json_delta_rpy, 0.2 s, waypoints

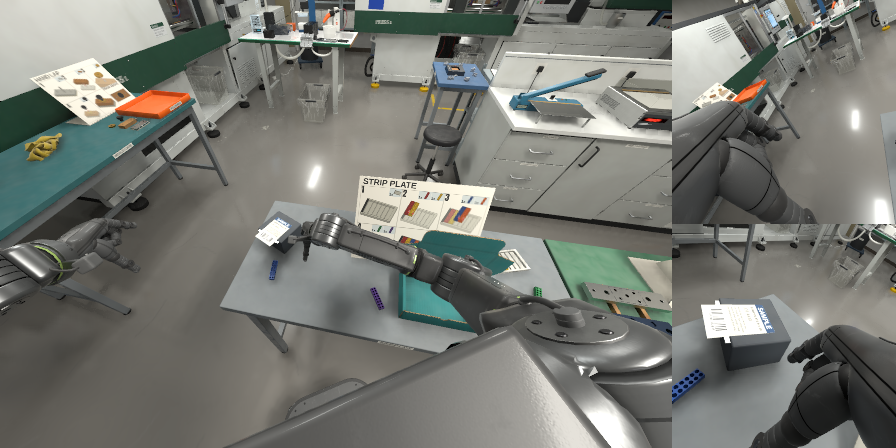R 528 -59 157, 2 32 -95, 99 -16 -3, 60, tips 13 -10 103, 13 89 104, 6 36 62, -8 34 55, -18 33 50. L 497 276 355, 29 -22 -93, -96 -7 -29, 59, tips 13 10 103, 13 -86 105, 5 -36 62, -9 -34 56, -18 -33 50. Base. Head -19 50. Camera 126 -24 725, 60 -21 -77, -33 -95 0

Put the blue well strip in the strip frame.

{"right": {"position": {"x": 12.8, "y": 56.4, "z": -50.7}, "rotation": {"roll": 0.0, "pitch": -1.5, "yaw": -8.0}, "grip": 0.74, "thumb": {"thumb_x": 0.1, "thumb_y": 0.1, "thumb_z": -0.5}, "index": {"index_x": 0.0, "index_y": 0.0, "index_z": 0.1}, "middle": {"middle_x": 0.0, "middle_y": 0.0, "middle_z": 0.1}, "ring": {"ring_x": 0.0, "ring_y": -0.3, "ring_z": -0.8}, "little": {"little_x": 0.2, "little_y": 0.0, "little_z": 0.1}}, "left": {"position": {"x": 0.1, "y": 0.0, "z": -0.1}, "thumb": {"thumb_x": 0.0, "thumb_y": 0.1, "thumb_z": 0.2}, "index": {"index_x": 0.0, "index_y": -2.8, "index_z": -1.1}, "middle": {"middle_x": 0.0, "middle_y": -0.8, "middle_z": -0.7}, "ring": {"ring_x": -0.1, "ring_y": 0.2, "ring_z": -0.8}, "little": {"little_x": 0.2, "little_y": 0.0, "little_z": 0.1}}, "base": {"forward": 0.1, "left": -0.2, "turn_left": 0.0}, "head": {"pan": 0.1, "tilt": 0.0}}
